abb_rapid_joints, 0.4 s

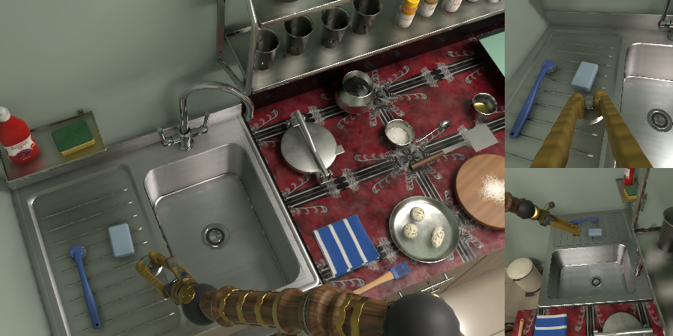R joints -47 30 110 -90 19 -70, 769 642 905, 66 23 -72, 33 -94 1, 19. Camera 211 693 2584, 39 -22 -90, -39 -92 6
MoveAbsJ [-46.6,29.8,109.5,-89.6,18.9,-70.3], vmax, fine, tool0;
g_MoveTo 18.7;

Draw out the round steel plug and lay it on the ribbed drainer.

MoveAbsJ [-49.0,33.0,108.2,-97.3,18.3,-62.7], vmax, fine, tool0;
g_MoveTo 0.0;
